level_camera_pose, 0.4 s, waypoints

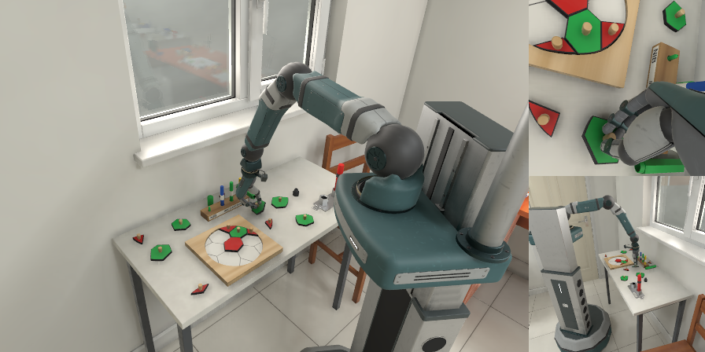R 3 812 1123, 53 82 21, -82 56 -11, 5, tips 15 36 124, 24 55 125, 7 56 125. Base. Camera 859, 2 52 85, 100 -4 0
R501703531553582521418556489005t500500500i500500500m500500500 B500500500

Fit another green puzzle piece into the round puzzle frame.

R500703530536581546458558430000t500503499i499498499m500498499
